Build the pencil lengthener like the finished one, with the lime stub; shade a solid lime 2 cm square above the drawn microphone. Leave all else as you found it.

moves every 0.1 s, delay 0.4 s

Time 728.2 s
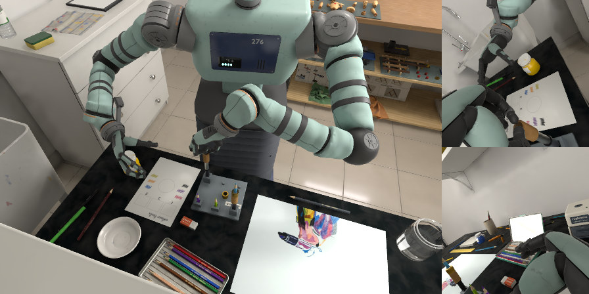C550 R452644362592534482481500402081t513490603i518589604m503590605e402634464 L490646365500600500599500512000t515470589i515451590m505463563e582624352

L501509500t500502502
L502508500
L502503500t500503503
L501499500t500506503i499493503
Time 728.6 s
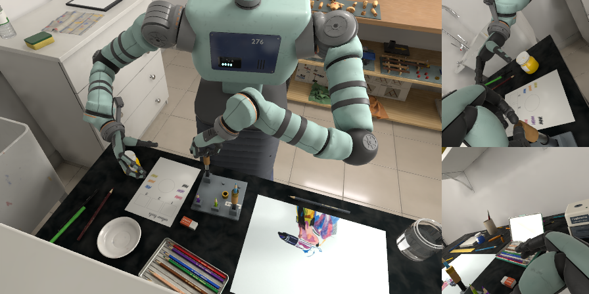C550 R452644362592534482481500402081t513490603i518589604m503590605e402634464 L490648365500600500599500512000t515470590i515451591m505463563e582626353

L501496500t499510502i498489502
L501494501t500507502i499493502
Lt500507500i500497499
Lt500501499i500501498
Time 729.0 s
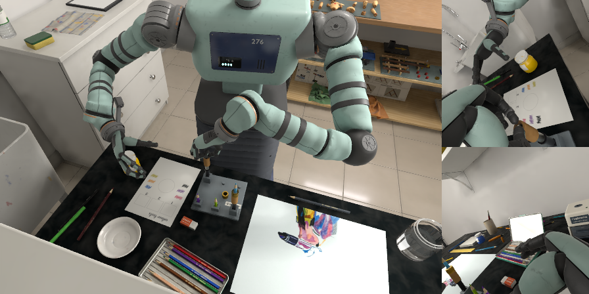C550 R452644361592534482481500402081t513490603i518589604m503590605e402634464 L490649365500600500599500512001t515471590i515451592m505463563e582627353

Lt500499498
Lt500494499i501506499
hold
hold
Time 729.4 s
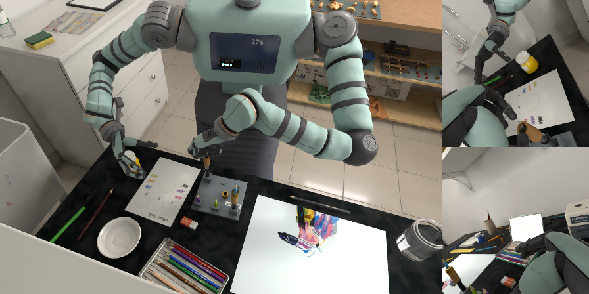C550 R452644361592534482481500402081t513490603i518589604m503590605e402634464 L490648365500600500599500512013t514479592i514442593m505463563e582626353

hold
Lt500499500
Lt500502499i500501499
Lt500499498i500504498m500500498
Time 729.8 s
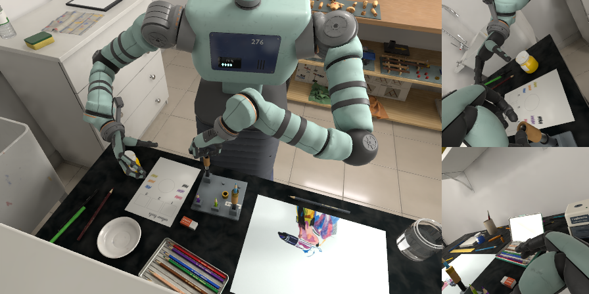C550 R452644361592534482481500402081t513490603i518589604m503590605e402634464 L490648365500600500599500512007t514475591i515448592m505463563e582626353

Lt500501500i500501500m500500499
Lt500497499i500503499m500500499
Lt500499501i499498501m500500501
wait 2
L501497501
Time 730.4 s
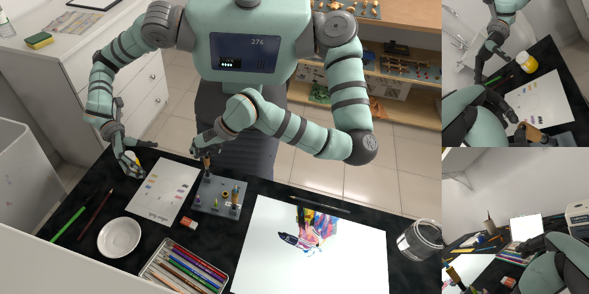C550 R452644361592534482481500402081t513490603i518589604m503590605e402634464 L490648365500600500599500512003t514473590i515451591m505463561e582626353

L501496501
L501498501
L501500501
L501501500
L501502500
L501503501
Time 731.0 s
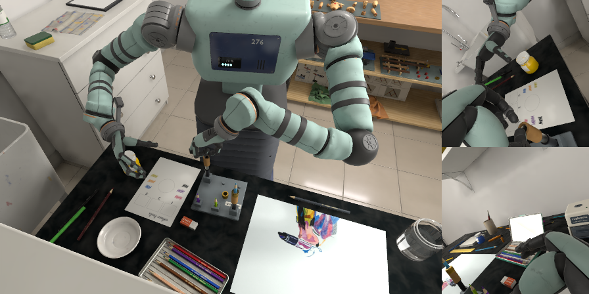C550 R452644361592534482481500402081t513490603i518589604m503590605e402634464 L490648365500600500599500512004t514473591i515449591m505463562e582625352

L501503501
L501503501
L501504501
L501506501i500500501
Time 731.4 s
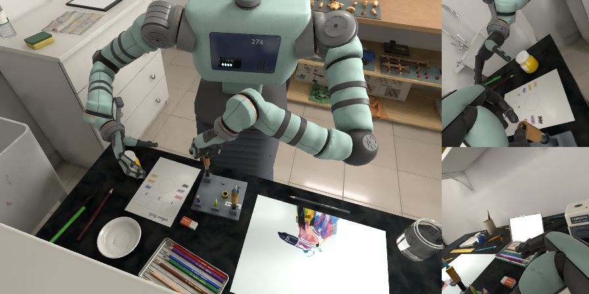C550 R452644361592534482481500402081t513490603i518589604m503590605e402634464 L490649365500600500599500512004t514473591i515449591m505463562e582626353

L501507500
L501506500
Lt501502502i500498502
Li499498502
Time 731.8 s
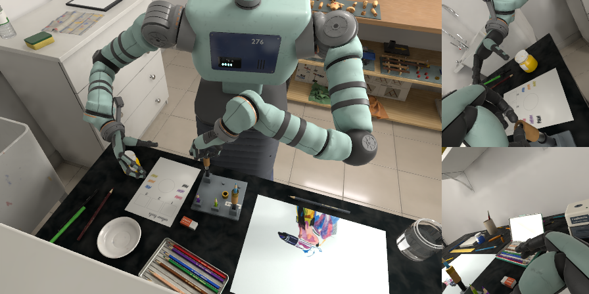C550 R452644362592534482481500402081t513490603i518589604m503590605e402634464 L490650365500600500599500512003t514472590i515449591m505463562e583627353

hold
Li500500502
L501505500t501499500i500502500
L501506500t501498500m500500498
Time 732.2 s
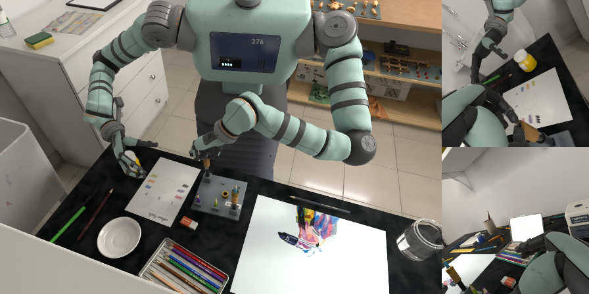C550 R452644362592534482481500402081t513490603i518589604m503590605e402634464 L490651365500600500599500512003t514472589i516450590m505463562e583627354

L502507500m500500497
L502507501
Lm500500498
L501505500
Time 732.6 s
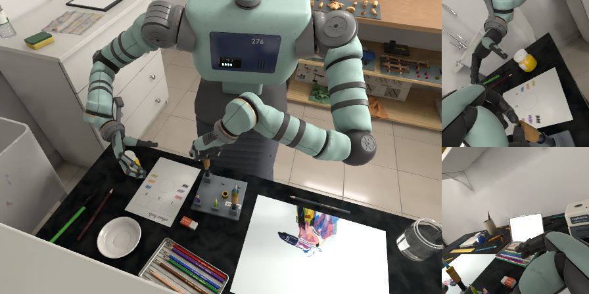C550 R452644362592534482481500402081t513490603i518589604m503590605e402634464 L490651365500600500599500512002t514472589i516451590m505463562e583628354

Lt500497500i500502500m500500498
hold
Lt501496500i501503500m500500498
L501505500505500501500t501495499i501504499m500500498
